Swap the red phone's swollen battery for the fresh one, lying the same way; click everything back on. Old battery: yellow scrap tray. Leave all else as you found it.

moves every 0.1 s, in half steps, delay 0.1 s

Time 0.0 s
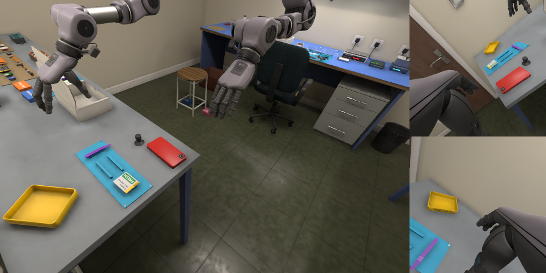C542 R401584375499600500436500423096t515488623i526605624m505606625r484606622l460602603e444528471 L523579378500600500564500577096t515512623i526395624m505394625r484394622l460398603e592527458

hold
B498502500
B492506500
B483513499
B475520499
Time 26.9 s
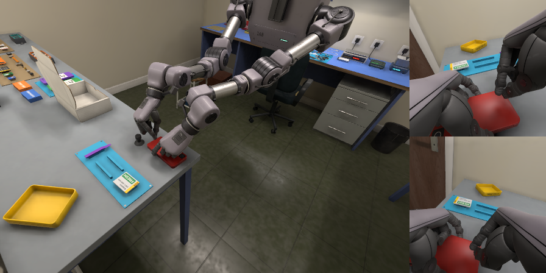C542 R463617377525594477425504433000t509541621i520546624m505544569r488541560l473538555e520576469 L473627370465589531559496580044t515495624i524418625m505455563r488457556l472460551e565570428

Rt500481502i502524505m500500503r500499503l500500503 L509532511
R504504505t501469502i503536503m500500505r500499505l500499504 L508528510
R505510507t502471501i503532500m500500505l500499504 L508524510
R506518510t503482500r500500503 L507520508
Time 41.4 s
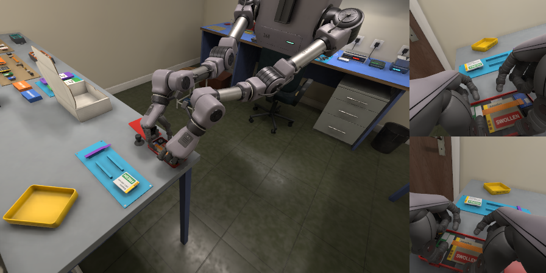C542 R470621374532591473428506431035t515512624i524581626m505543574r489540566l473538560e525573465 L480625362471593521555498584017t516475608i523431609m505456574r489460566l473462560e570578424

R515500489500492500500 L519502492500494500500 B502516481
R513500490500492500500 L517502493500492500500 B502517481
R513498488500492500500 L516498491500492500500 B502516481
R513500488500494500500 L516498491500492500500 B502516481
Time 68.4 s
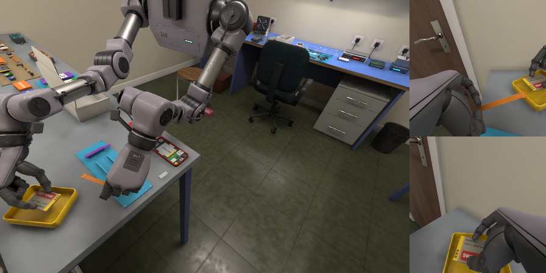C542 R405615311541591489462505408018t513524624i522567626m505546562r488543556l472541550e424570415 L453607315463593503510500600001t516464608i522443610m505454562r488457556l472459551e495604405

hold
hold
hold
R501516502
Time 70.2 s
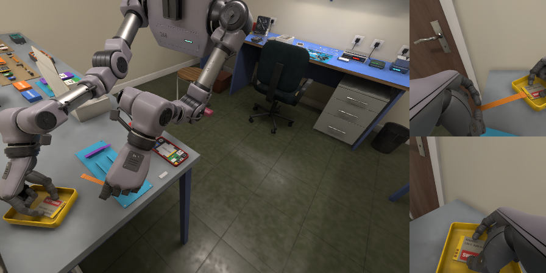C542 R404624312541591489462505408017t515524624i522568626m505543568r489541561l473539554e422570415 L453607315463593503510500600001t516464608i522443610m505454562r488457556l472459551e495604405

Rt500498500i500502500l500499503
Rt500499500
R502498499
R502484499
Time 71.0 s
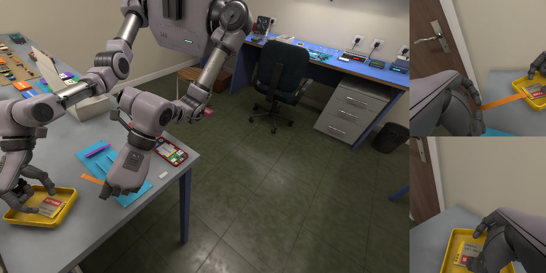C542 R404618312541591488462505408021t515522624i523571626m505543574r489540566l473538560e424571415 L453607315463593503510500600001t516464608i522443610m505454562r488457556l472459551e495604405

R500490500502500499500
hold
hold
hold
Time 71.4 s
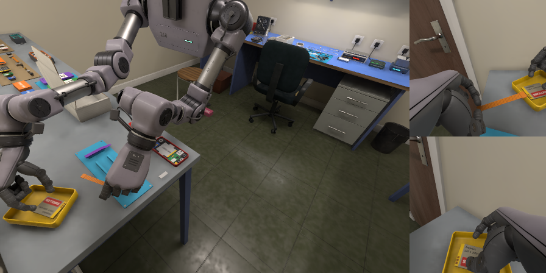C542 R404615312541591489462506408021t515522624i523571626m505543574r489540566l473538560e424570415 L453607315463593503510500600001t516464608i522443610m505454562r488457556l472459551e495604405

B497505497
B493512493
B488522487
B483531483
B479539478
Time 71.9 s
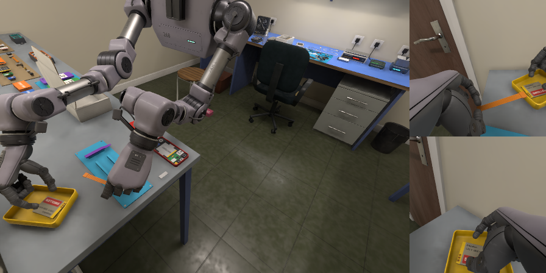C542 R406615313541591488460506408021t515522624i523571626m505543574r489540566l473538560e428570416 L454607316463593504512500599001t516464608i522443610m505454562r488457556l472459551e498604404

B475545474
B472550471
R500500500 B470555468
Lt500496499i499506496 B469558466
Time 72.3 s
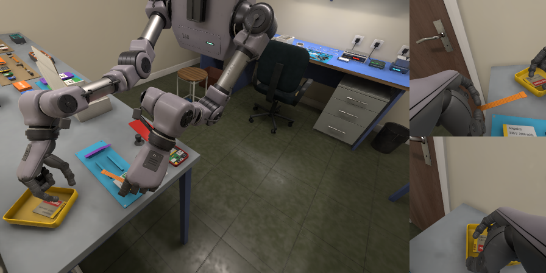C542 R416615319540591485454506412021t515522624i523571626m505543574r489540566l473538560e445570420 L464607318464593507519500598001t516464608i522443610m505454562r488457556l472459551e515604403

B468560466
B467561465
B468560466
Lt501494497 B469559466
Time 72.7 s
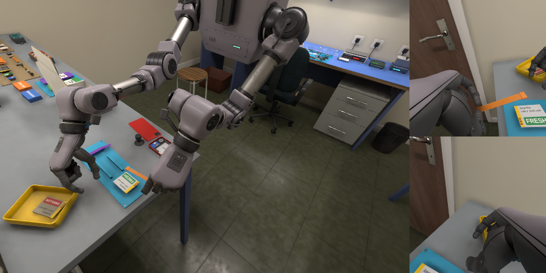C542 R430615325538590481445506417021t515522624i523571626m505543574r489540566l473538560e469570423 L478607320465593510529500596001t515465609i522444609m505454562r488457556l472459551e536604399

B471553469
B474549472
B477542476
B480535479
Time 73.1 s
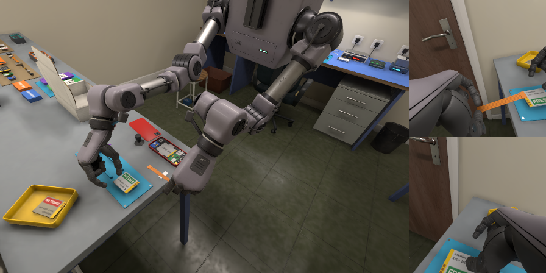C542 R443616330536590478437506422021t515522624i523571626m505543574r489540566l473538560e491570423 L490607320466593514538500593001t515465609i522444609m505454562r488457556l472459551e556604393

B484528483
B489520489
B494510494
hold
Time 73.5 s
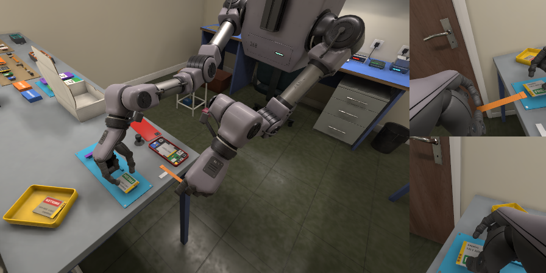C542 R451616332535590476433506426021t515522624i523571626m505543574r489540566l473538560e503570423 L497607319466593515542500591001t515465609i522444609m505454562r488457556l472459551e566604390

hold
Li500504498
hold
hold
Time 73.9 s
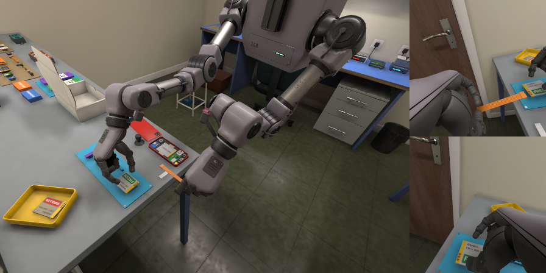C542 R450615333535591476433506426021t515522624i523571626m505543574r489540566l473538560e503570423 L497607320466593516543500590001t515465609i522444609m505454562r488457556l472459551e567604390

hold
hold
R496510502500502500500
R495522504
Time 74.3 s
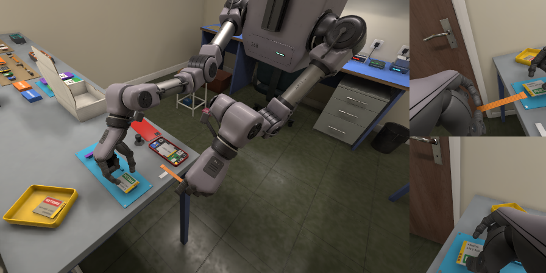C542 R450615333535591476433506426021t515522624i523571626m505543574r489540566l473538560e503570423 L497607320466593516543500590001t515465609i522444609m505454562r488457556l472459551e567604390

R495528504500502500500
R495526504500502500500
R496520502500502500500
R498516501
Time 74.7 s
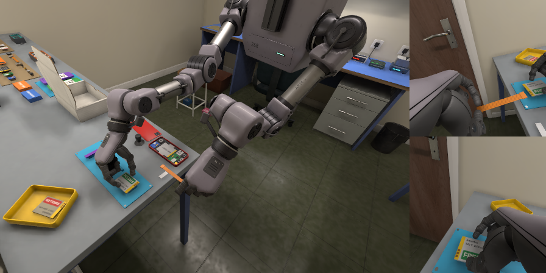C542 R449620333535591475432506427021t515522624i523571626m505543574r489540566l473538560e503570424 L497607320466593516543500590001t515465609i522444609m505454562r488457556l472459551e567604390

hold
hold
Lt502494496i500504498
hold
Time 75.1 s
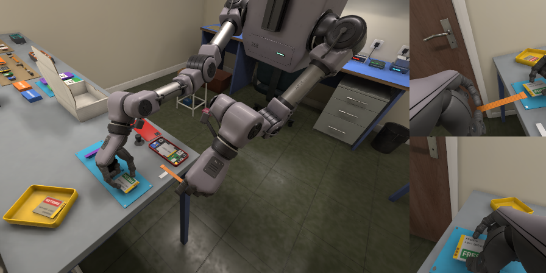C542 R449622333535590475432506427021t515521624i523571625m505543574r489540566l473538560e502570424 L497607320466593515543500590001t515465609i522444609m505454562r488457556l472459551e567604390

Rt500502500i500499500
Rt500505500i500496500
hold
Rt500505500i500495500
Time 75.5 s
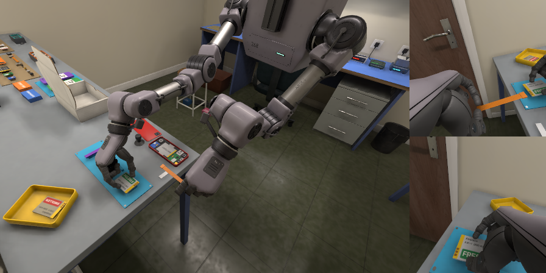C542 R449622333534590475432506427019t515523624i523570626m505543574r489540566l473538560e502570424 L497607320466593516543500590000t516464607i522443610m505454562r488457556l472459551e567604390

Rt500505500i500499500
Rt500506499i499494499
Rt501516496i499484495m500500497r500501498l500500498
Rt502525491i498475490r500500497
Rt503527490i498473489m500500497l500500497
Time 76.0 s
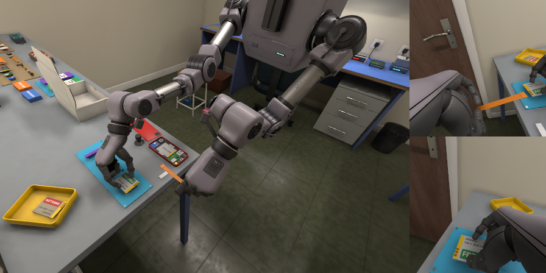C542 R449622333534590475432506427016t515525625i522569626m505544572r489540565l473538559e502570424 L497607320466593516543500590000t516464607i522443610m505454562r488457556l472459551e567604390

Rm500500497r500500497
Rt503527491m500500497r500500497l500500498
Rm500500497l500500498
Rm500500497r500500497l500500498
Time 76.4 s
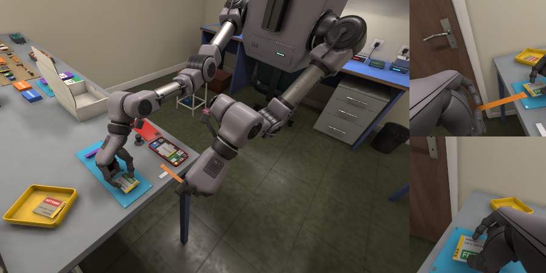C542 R449622333534590475432506427016t514525624i522568626m505544569r489540561l473538556e502570424 L497607320466593516543500590000t516464607i522443610m505454562r488457556l472459551e567604390

Lt501495499i500506497
Rm500500497r500501497l500501498
R501500502
R501496502
R501488502t503524492i498476491m500501498r500501499l500501498
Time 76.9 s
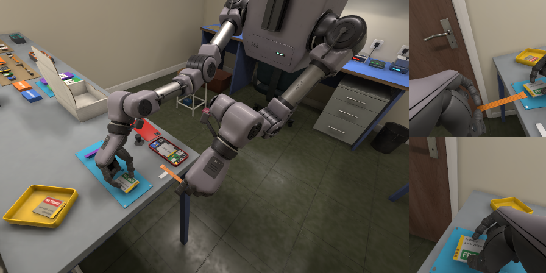C542 R449622333535590475432506427016t514525624i522568626m505544565r488541557l473538553e502570424 L497607320466593516543500590001t516464608i522443610m505454562r488457556l472459551e567604390

R500478500t503516496i499484495r500501499
R499478498t503512497i499487496m500501498r500501499l500501498
R499484498r500501499l500501499
R502492499
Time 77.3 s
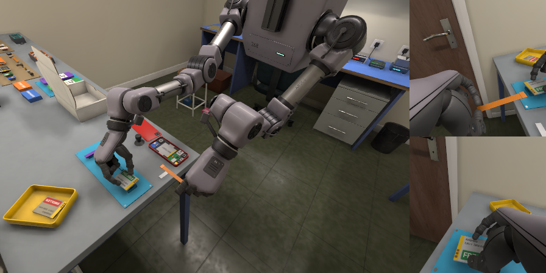C542 R449619334534591475432506427017t513525624i522568626m505545563r488542556l472539551e503571424 L497607320466593516543500590001t516464608i522443610m505454562r488457556l472459551e567604390

hold
hold
hold
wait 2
R498500501
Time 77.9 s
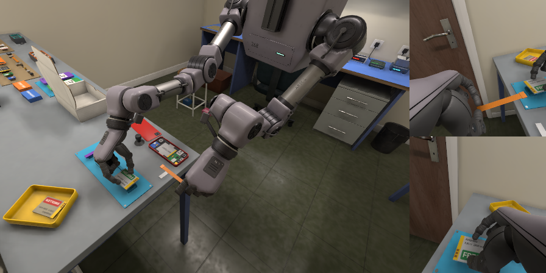C542 R449618333535591475432506427017t514524624i522568626m505545562r488543556l472540551e503571424 L497607320466593516543500590001t516464608i522443610m505454562r488457556l472459551e567604390

R497498499
hold
R500500500
hold
hold
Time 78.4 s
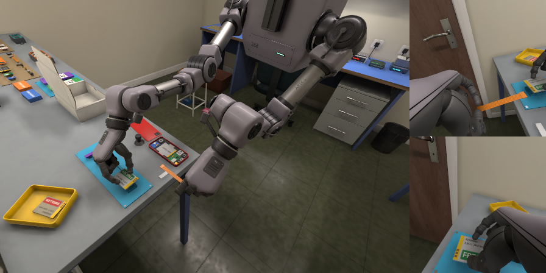C542 R449617333535591475432506427017t514524624i522568626m505545562r488543556l472540551e503570424 L497607320466593516543500590001t516464608i522443610m505454562r488457556l472459551e567604390

B497500499
B486500498
B471500495
B457500492
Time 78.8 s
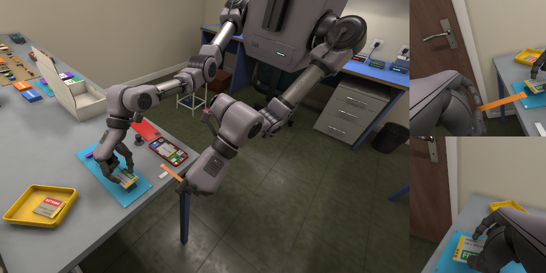C542 R449617334534591475431506427017t514524624i522568626m505545562r488543556l472540551e504570425 L497606320466593515543501590001t516464608i522443610m505454562r488457556l472459551e568604391

B447501490
B441501489
B440501489
B443501490
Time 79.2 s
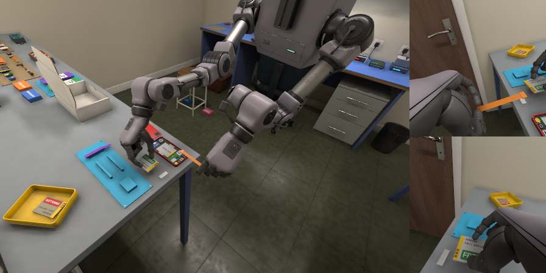C542 R463618352534591474430506429017t514524624i522568626m505545562r488543556l472540551e520570441 L511607337467593517545500589001t516464608i522443610m505454562r488457556l472459551e583604405

B452501491
B464500493
B477500496
hold
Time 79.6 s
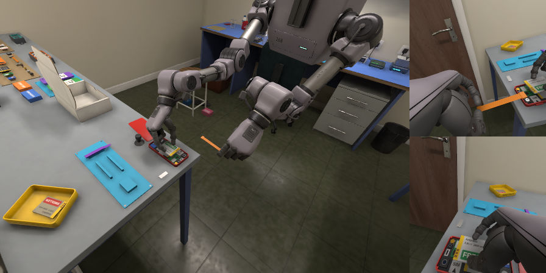C542 R478618369533590473428506431017t514524624i522568626m505545562r488543556l472540551e536571456 L525607353467593517548500588001t516464608i522443610m505454562r488457556l472459551e598604418

hold
hold
hold
hold
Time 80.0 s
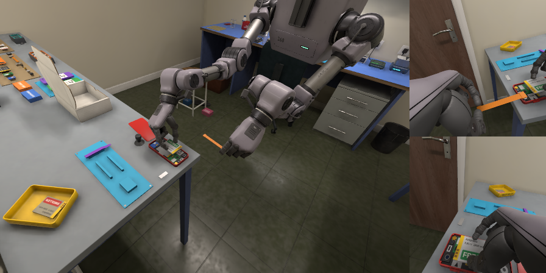C542 R478617370533591473427506431017t514524624i522568626m505545562r488543556l472540551e538570457 L525606353467593517548501588001t516464608i522443610m505454562r488457556l472459551e599604419

hold
hold
R493504503500500506500
R488510507499500513500
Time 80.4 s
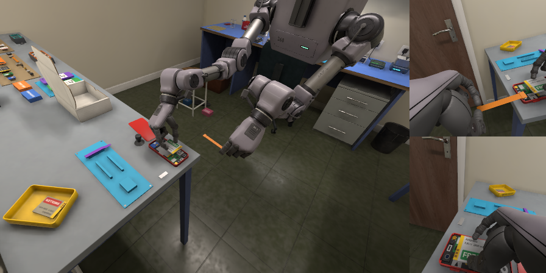C542 R478618370533591473427506431017t514524624i522568626m505545562r488543556l472540551e537570457 L525607354467593517548500588001t516464608i522443610m505454562r488457556l472459551e599604419

R486514508500502515500
R485512506500502515500
R485512506499500513500
R487512505498500512500
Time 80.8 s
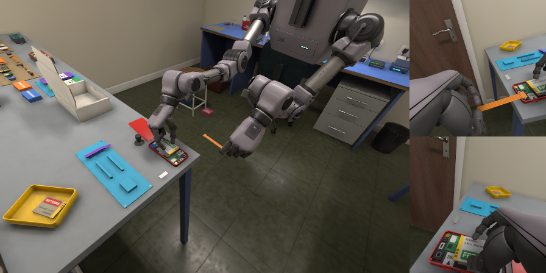C542 R475620372524593473427499432017t514524624i522568626m505545562r488543556l472540551e539573458 L526607354467593518548500588001t516464608i522443610m505454562r488457556l472459551e599604419

R491512504499500509500
R494514502
R501508502499500503500
hold
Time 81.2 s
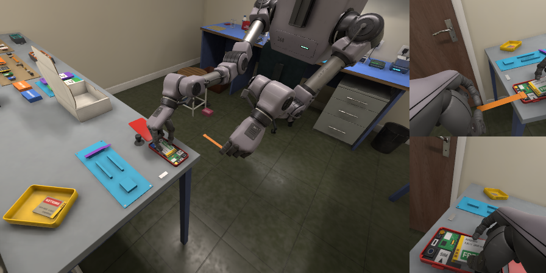C542 R473623373518595473427494432017t514524624i522568626m505545562r488543556l472540551e540575459 L526607354467593517548500588001t516464608i522443610m505454562r488457556l472459551e599604419

R507500501
R507500501
R506502500499500498500
R503502501498500494500
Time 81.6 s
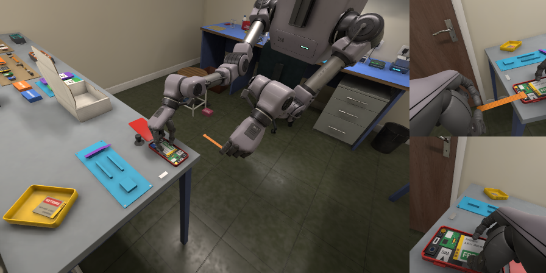C542 R474623373517595472427493432017t514524624i522568626m505545562r488543556l472540551e541577459 L526607354467593517548500588001t516464608i522443610m505454562r488457556l472459551e599604419

R501502502495500493500
R499502503493500492500
R499504503494500490500
R499506503495500489500
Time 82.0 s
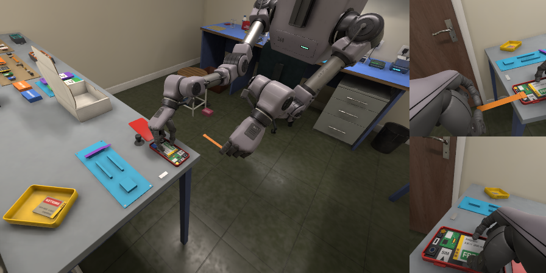C542 R474624373521593469427494432017t514524624i522568626m505545562r488543556l472540551e541578460 L526607354467593517548500588001t516464608i522443610m505454562r488457556l472459551e599604419

R498506501500502489500
R500508500507502491500t502514497i499486496
R499510498510500492500t503517496i499484495
R502510499508500493500t503520495i499481494
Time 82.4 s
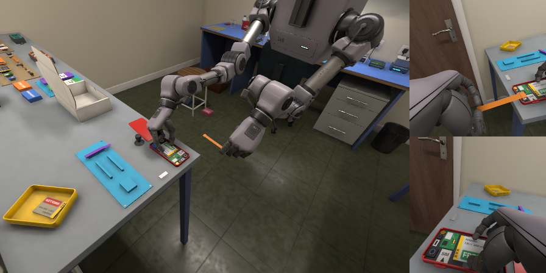C542 R474624373528591468426499433017t514524624i522568626m505545562r488543556l472540551e538575460 L525607354467593517548500588001t516464608i522443610m505454562r488457556l472459551e599604419

R503510501505500496500t503523494i498479493
R503512501505500496500t503525492i498476491
Rt503528491i498474490
hold
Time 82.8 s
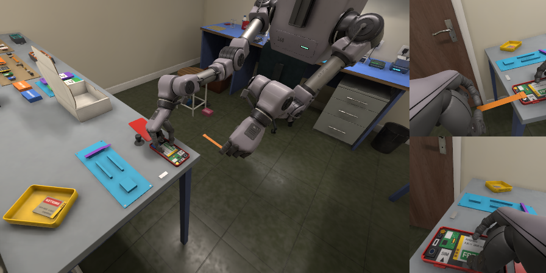C542 R474625373531591472426505433017t514524624i522568626m505545562r488543556l472540551e535570459 L525607354467593517548500588001t516464608i522443610m505454562r488457556l472459551e599604419

hold
R503512503
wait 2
R503506503
R503500503t503521494i499481493m500500503r500499502l500499502
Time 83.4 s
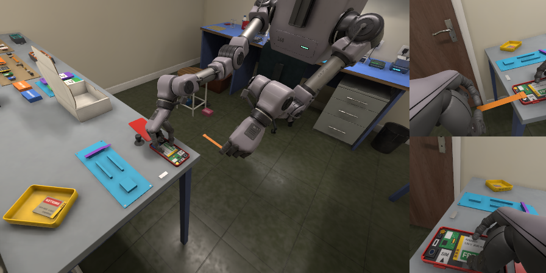C542 R474625373532591473426506433017t514524625i522568626m505545562r488543556l472540551e534569459 L525607354467593517548500588001t516464608i522443610m505454562r488457556l472459551e599604419

Rt502508498i500493498m500498507r500499505l500499504
Rt501499500i500501500m500500508r500498509l501497506 Lt501494497
Rt501497500i500503500m500500506r500498508l501498506
R500496500t501497500m500500506r500499505l500499505
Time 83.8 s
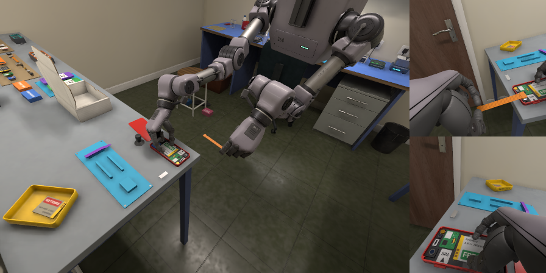C542 R474625373532591473426506433017t514524624i522569626m505544569r489541562l473538556e534570459 L526607354467593517548500588000t516464608i522443610m505454562r488457556l472459551e599604419

R496484502499500503500t501497500r500500502
R484470504497500503500t501499500r500500501
R460464512493502505500
R436464522490506506500t500501500i500499500 L496502500
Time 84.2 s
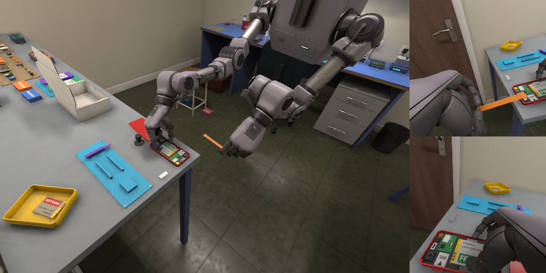C542 R472620374531591472426504433021t515522624i523571626m505543574r489540566l473538559e535571459 L526607354467593517548500588000t516464608i522443610m505454562r488457556l472459551e599604419

R421466528489508509500 L478508500501500502500
R423470527487506510500 L458516502504500505500
R439476519490504506500 L436522502505502507500
R456484514493504505500 L422528504505502507500
